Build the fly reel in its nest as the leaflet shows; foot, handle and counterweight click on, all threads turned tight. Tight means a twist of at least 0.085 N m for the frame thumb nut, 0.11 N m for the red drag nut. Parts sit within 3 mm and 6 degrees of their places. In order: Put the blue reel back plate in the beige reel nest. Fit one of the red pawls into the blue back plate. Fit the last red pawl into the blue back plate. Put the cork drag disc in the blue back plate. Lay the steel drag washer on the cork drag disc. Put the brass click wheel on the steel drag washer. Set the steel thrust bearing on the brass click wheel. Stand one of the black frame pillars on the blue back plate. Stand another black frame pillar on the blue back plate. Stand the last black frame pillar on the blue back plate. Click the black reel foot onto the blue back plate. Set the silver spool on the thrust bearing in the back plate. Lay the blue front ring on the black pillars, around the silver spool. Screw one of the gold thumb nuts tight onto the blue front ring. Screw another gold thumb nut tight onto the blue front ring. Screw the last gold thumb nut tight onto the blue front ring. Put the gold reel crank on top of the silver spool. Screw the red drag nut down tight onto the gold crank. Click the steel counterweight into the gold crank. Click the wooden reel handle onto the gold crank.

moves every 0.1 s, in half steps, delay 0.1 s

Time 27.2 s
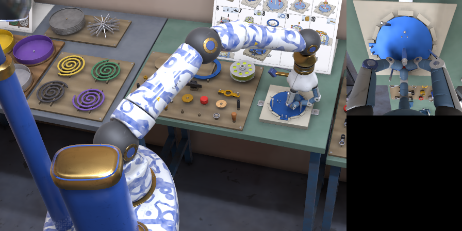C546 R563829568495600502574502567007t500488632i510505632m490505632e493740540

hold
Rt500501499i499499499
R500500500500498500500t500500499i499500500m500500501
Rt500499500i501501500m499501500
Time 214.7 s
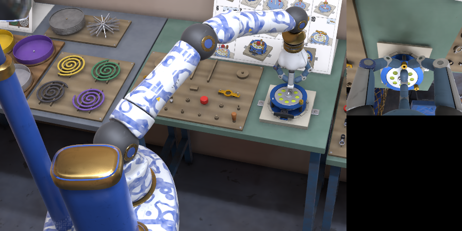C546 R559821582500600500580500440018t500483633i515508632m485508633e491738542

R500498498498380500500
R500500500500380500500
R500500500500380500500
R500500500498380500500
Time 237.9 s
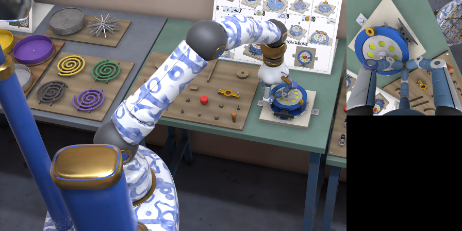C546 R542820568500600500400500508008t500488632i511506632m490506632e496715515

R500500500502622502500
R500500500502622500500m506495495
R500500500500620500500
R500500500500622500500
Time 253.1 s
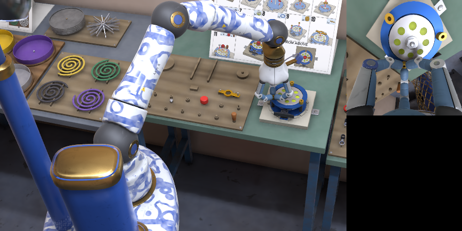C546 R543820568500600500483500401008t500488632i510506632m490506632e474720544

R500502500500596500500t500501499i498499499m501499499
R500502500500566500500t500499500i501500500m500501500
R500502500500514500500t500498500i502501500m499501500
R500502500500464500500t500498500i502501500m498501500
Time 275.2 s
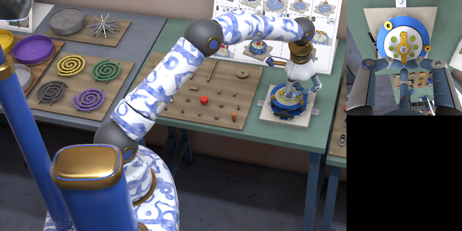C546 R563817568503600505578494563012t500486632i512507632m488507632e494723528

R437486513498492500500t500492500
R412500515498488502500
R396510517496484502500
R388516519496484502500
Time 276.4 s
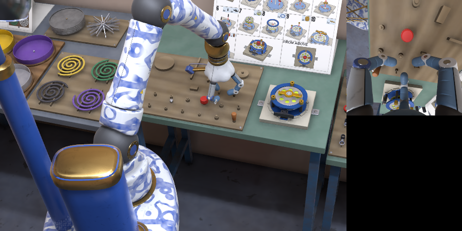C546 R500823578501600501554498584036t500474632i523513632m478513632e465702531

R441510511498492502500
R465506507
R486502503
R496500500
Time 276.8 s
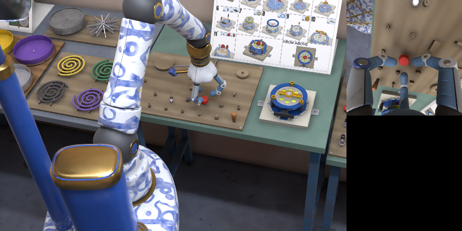C546 R489825580500600500550500587036t500474632i523513632m478513632e459701533

hold
hold
R500500500500498500500
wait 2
R500504500
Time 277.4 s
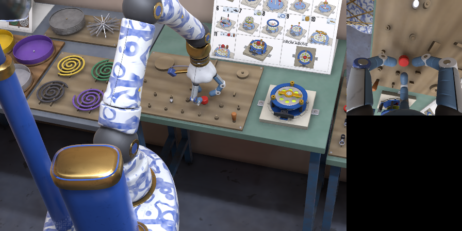C546 R489825580500600500549500587036t500474632i523513632m478513632e459701533

R500508500
R502516500
R502520498t500503500i498499500m502499500
R500518500t500506500i496498500m504498500
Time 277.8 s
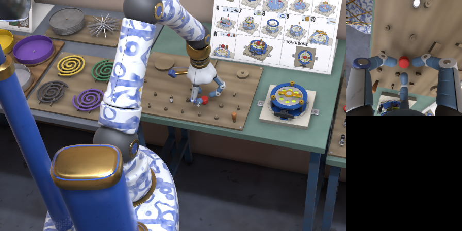C546 R489827580500600500549500587036t500474632i523513632m478513632e460702534

R500512500
Ri496498500m504498500
R500500500t500503500i496498500m504498500
Ri496498500m504498500
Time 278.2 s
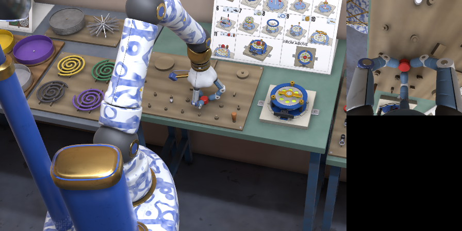C546 R489829580500600500549500587026t500480632i519511632m482511632e461704535

Rt500503500i496498500m504498500
R500500500t500499500i500499500m501499500
Rt500501499i497498498m503498498
Rt500503497i495497496m506496495
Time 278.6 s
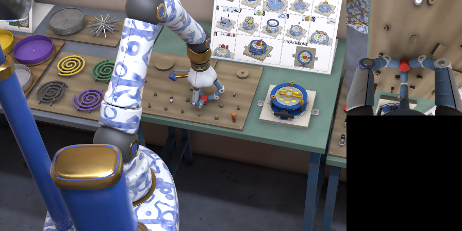C546 R489829580500600500549500587022t500481633i517510633m484509633e461703535

Rt500505497i493496496m507496495
Ri494497496
hold
hold
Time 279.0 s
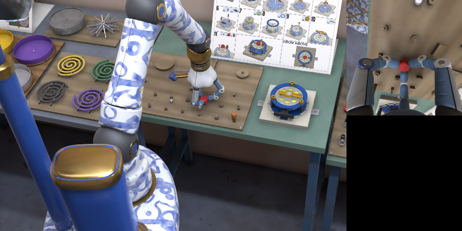C546 R489830580500600500549500587021t500481632i516509632m485509632e461703535

R500492500
R502482498t500502499i496498498m504498498
R510466497500490500500
R522452496500476500500
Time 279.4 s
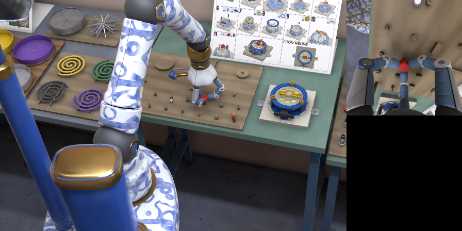C546 R489827580500600500549500587021t500481632i516509632m484509632e460703534

R545446494500452500500
R567448490498430500500t500503498m504497497
R589460487498408500500i495498497m505497497
R600476486498394498500t500504497i494497496m506496496
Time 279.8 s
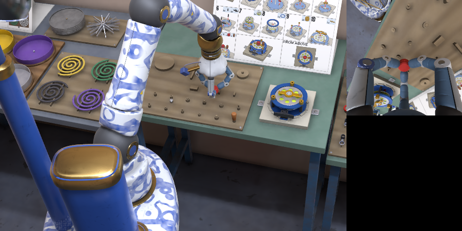C546 R498818578500600500519500598021t500481632i516509632m484509632e464699528

R604490485498388498500i494497497
R606496485498386498500
R606500485498388500500t500504498
R608500485500386498500
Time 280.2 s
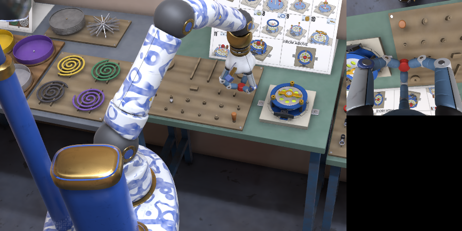C546 R521814575500600500436500577021t500481632i516509632m484509632e478704523

R606500485500386498500
R604500485500388498500
R594500486500398498500
R581500487500412498500
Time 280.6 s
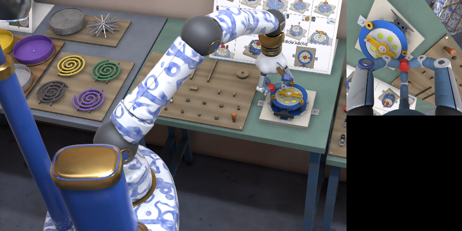C546 R543814573499600500400499507021t500481632i516509632m484509632e493714518

R557500491500436498500
R537500495500460498500
R516500499500482498500
hold
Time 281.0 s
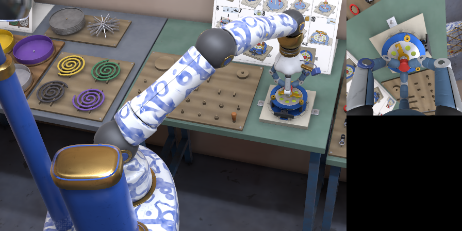C546 R554814571499600500405499468021t500481632i516509632m484509632e501723516

hold
hold
hold
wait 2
R500502500500498500500
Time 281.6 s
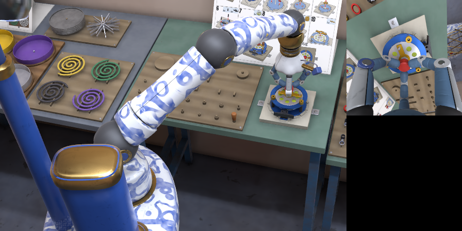C546 R554815571500600500406500466021t500481632i516509632m484509632e501723516

R500504498
R500506498
R500506500
R500508500
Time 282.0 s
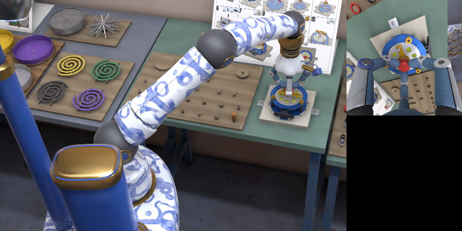C546 R555816571500600500406500465021t500481632i516509632m484509632e501723516

R500508500
R500506500
R498504500
hold
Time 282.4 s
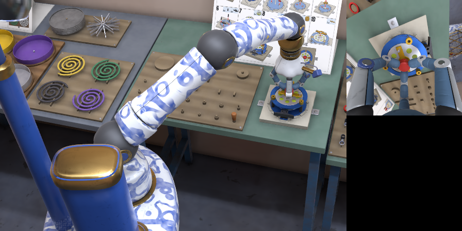C546 R555817571500600500406500465021t500481632i516509632m484509632e502724516

hold
R500502500500524500500
R500502500500552500500
R500500500500582500500
R500500500502604500500m505496497
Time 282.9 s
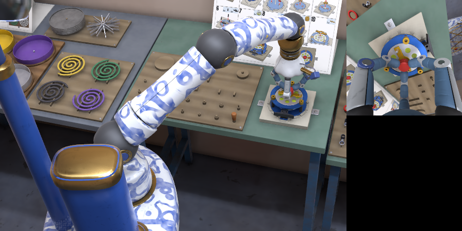C546 R554817571500600500402500481021t500481632i517508632m485509632e501724517

R500500500502614500500
R500500500502616500500
R500502500502616502500
R500500500502616502500
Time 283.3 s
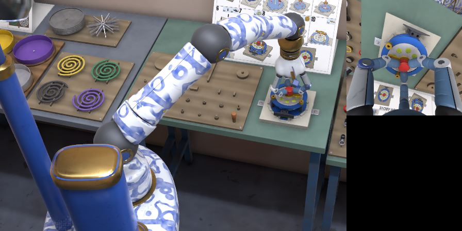C546 R555817571500600500417500556021t500481632i516508632m485508632e498722521

R500500500500616500500
R500500500500618500500
R500500500502618500500
R500500500502616500500
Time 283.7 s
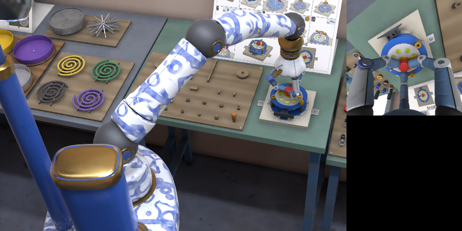C546 R555817571500600500488500599021t500481632i516508632m484508632e495722525

R500500500502616500500
R500500500502618502500
R500500498502616502500
R500500498500618500500
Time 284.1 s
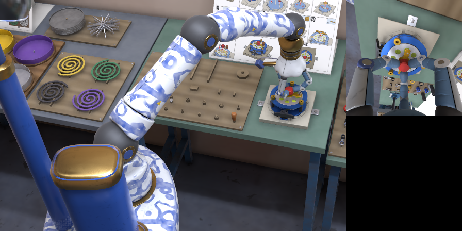C546 R555817571500600500566500575021t500481632i516509632m484509632e492722529

R500500500500618500500
R500500500500616500500
R500500500502616500500
R500500500502618500500
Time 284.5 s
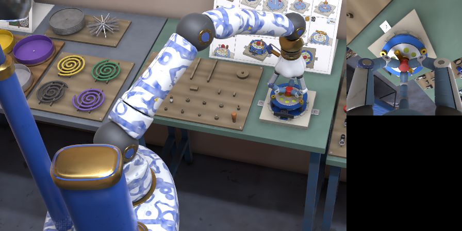C546 R555817571500600500600500501021t500481632i516508632m485509632e489723534

R500500500502618500500
R500500500500616500500
R498500500500618500500
R498500500500618500500
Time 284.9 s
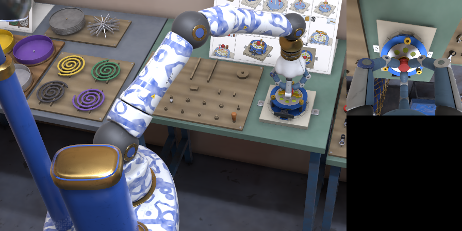C546 R555817570500600500567500425021t500481632i516508632m484509632e486725538

R500500500502616500500
R500500500502616500500
R500500500500616502500
R500500500500614502500t500503498i495498497m503496498
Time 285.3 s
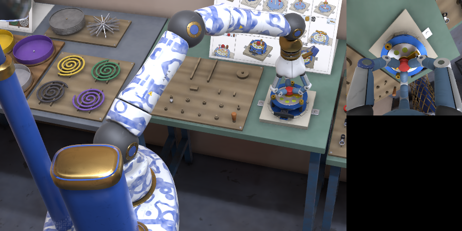C546 R555817570500600500488501401021t500481632i516508632m485509632e483727542

R500500500500594500500t500501499i498499499m501499499
R500500500500564500500t500499500i501500500m500501500
R500494500500514500500t500499500i501501500m499501500
R500490500500464500500t500498500i502501500m498501500
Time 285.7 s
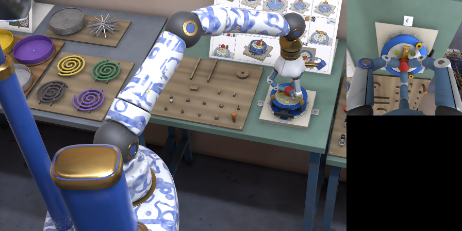C546 R555817571500600500429500429022t500480632i517508632m484509632e482729545

R500492500500420500500t500497500i502502500m498501500
R500496500500392500500i503502500m497502500
R500500500500380498500
R500498500500380498500
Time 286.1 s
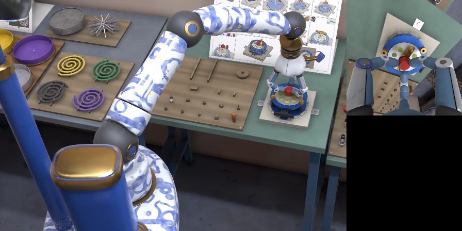C546 R555816571499600500470500405027t500478632i519510632m482510632e483727542

R500500500498380498500m499501500
R502500500498380500500
R500500500498378500500
R500498498500378500500
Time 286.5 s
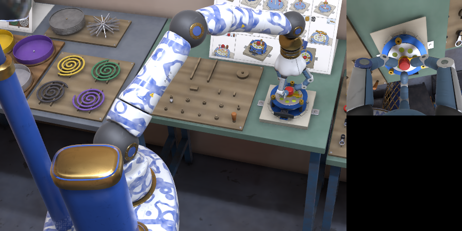C546 R555816571500600500553500415030t500477632i520511632m480512632e486725538

R500498498500378500500
R500498500500380500500
R500500502498380500500
R500500500498380500500
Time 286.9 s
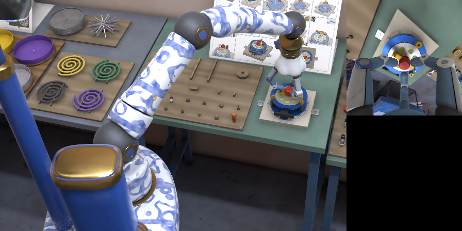C546 R555816571500600500599500487030t500477632i520511632m480512632e488722534

R500500500500380500500
R500500500500382500500
R500500500500382500500
R500500500498380500500
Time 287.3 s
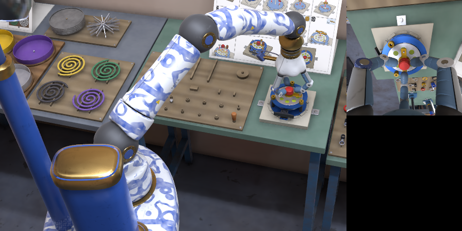C546 R555816571500600500574500568030t500477632i520511632m480512632e492722529

R500498500498378498500
R500498500500378498500
R498500500500380500500
R498500500498380500500
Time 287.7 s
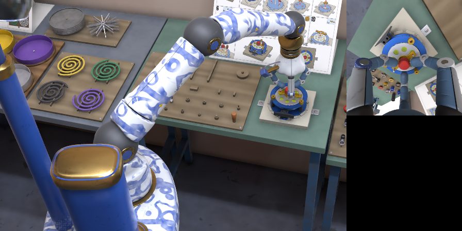C546 R555816571500600500495500600030t500477632i520511632m480512632e495721525

R500500500498380500500
R500500500498380500500
R500500500498380500500
R500500500498380498500
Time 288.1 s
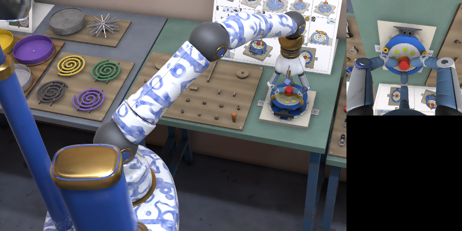C546 R555816571500600500421500561030t500477632i520511632m480512632e498722521

R500500500500380500500
R500500498500384500500t500503500i498500500m502499500
R500500500500402500500t500505500i496498500m504498500
R498498500500430500500
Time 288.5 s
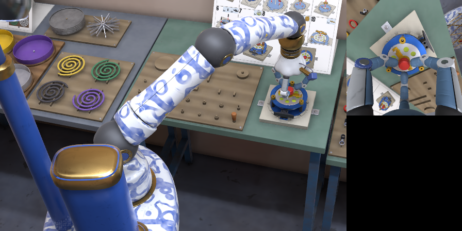C546 R555816571500600500402500480030t500477632i520511632m480512632e501723516

R500500500500462500500t500504500i496498500m504497500
R500500500t500503500i496498500m504497500
Rt500498500i496498500m504497500
Ri496498500m500500501
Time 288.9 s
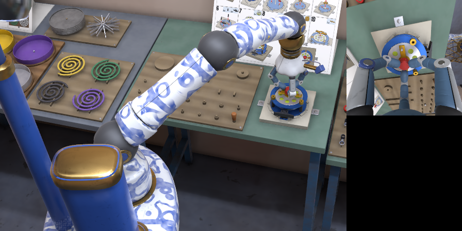C546 R555816571499600500414500449021t500482632i516509632m484509632e502724515

Rt500501499i499499499m502499499
Rt500504498i496498497m505498496
R500502500500504500500
R500500500500524500500
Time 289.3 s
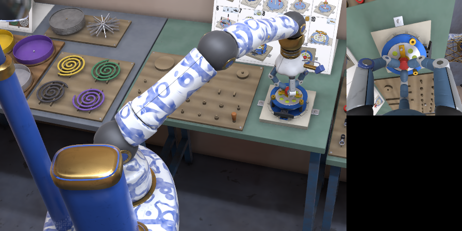C546 R555816571499600500414500449019t500482632i515508632m485508633e502724515

R500500500500550500500t500504498i495497496m506497496
R500500500500582500500i494498496m506496496
R500500500500606500500t500505498i493497496m507495496
R500500500500618500500
